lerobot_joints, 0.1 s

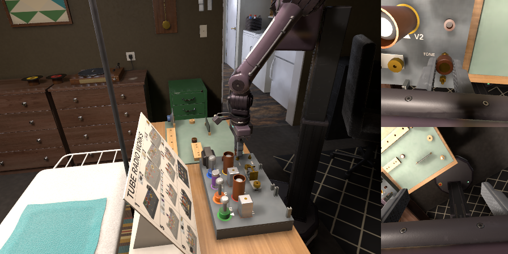R joints 149 -12 -118 70 -78 67 164, 435 88 574, 0 0 -100, 0 -100 0, 110. L joints 45 105 -104 114 -33 -10 120, 179 484 88, 0 0 -100, 47 -88 0, 24. Torso joints 933. Base. Camera 41 1250 595, 35 -81 -46, -93 -37 -5
{"right_j1.pos": 148.9, "right_j2.pos": -11.6, "right_j3.pos": -117.6, "right_j4.pos": 70.1, "right_j5.pos": -77.6, "right_j6.pos": 67.2, "right_j7.pos": 164.0, "right_grip.pos": 100, "left_j1.pos": 45.3, "left_j2.pos": 105.0, "left_j3.pos": -103.7, "left_j4.pos": 113.9, "left_j5.pos": -32.6, "left_j6.pos": -9.9, "left_j7.pos": 120.0, "left_grip.pos": 22, "t1.pos": 933.4, "forward.pos": 0.0, "left.pos": 0.0, "turn_left.pos": 0.0}

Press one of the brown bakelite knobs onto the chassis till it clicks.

{"right_j1.pos": 148.9, "right_j2.pos": -11.5, "right_j3.pos": -117.5, "right_j4.pos": 70.2, "right_j5.pos": -77.6, "right_j6.pos": 67.1, "right_j7.pos": 164.1, "right_grip.pos": 100, "left_j1.pos": 45.3, "left_j2.pos": 104.7, "left_j3.pos": -103.8, "left_j4.pos": 113.7, "left_j5.pos": -32.4, "left_j6.pos": -10.0, "left_j7.pos": 120.0, "left_grip.pos": 0, "t1.pos": 933.4, "forward.pos": -0.1, "left.pos": -0.1, "turn_left.pos": 0.0}
